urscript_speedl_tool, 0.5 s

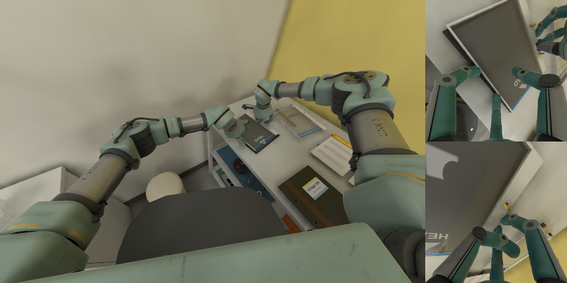R 271 539 569, 27 94 22, 74 -35 57, 23, tips 0 28 100, 13 10 146, -11 10 146. L 139 527 467, 46 81 37, 64 -59 49, 64, tips 0 40 146, 35 -20 147, -35 -20 146. Base. Head -8 51. Camera 1338, 0 78 63, 100 0 0

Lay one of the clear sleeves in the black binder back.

speedl(in_tool([0.106, 0.003, 0.003, 0.01, 0.04, -0.08]), a=5) # right
rq_move(241) # right
set_thumb([0.000, 0.000, 0.000]) # right
set_index([0.000, 0.000, 0.000]) # right
set_middle([0.000, 0.000, 0.000]) # right
speedl(in_tool([0.090, 0.004, 0.005, 0.01, 0.05, -0.06]), a=5) # left
rq_move(143) # left
set_thumb([0.000, 0.000, 0.000]) # left
set_index([-0.001, -0.002, -0.001]) # left
set_middle([0.000, 0.000, 0.000]) # left
set_base([0.000, 0.000, 0.000])
set_head([0.00, 0.00])
